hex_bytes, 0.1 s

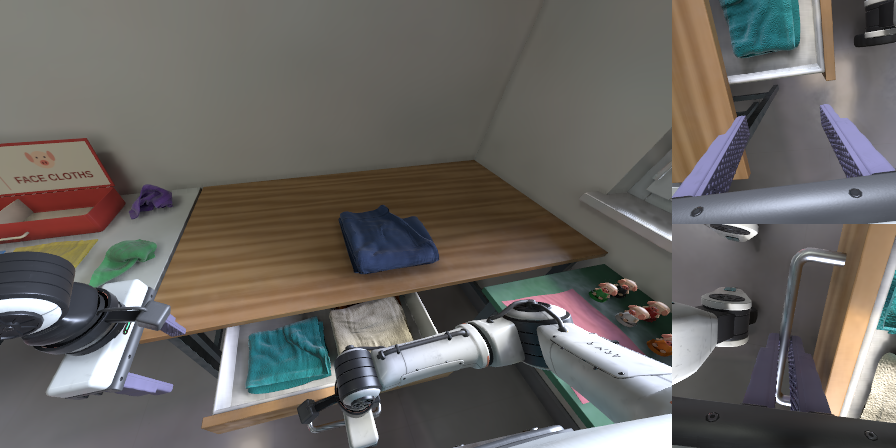R 36 659 81, 2 100 -7, -20 7 98, 12. L -296 442 137, -2 99 10, 20 10 -97, 80. Base. Head -12 42. Camera 1369, 0 67 74, 100 0 0

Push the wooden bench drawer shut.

8008407FD7D78157FEFF680080080080080080060E800800800800800
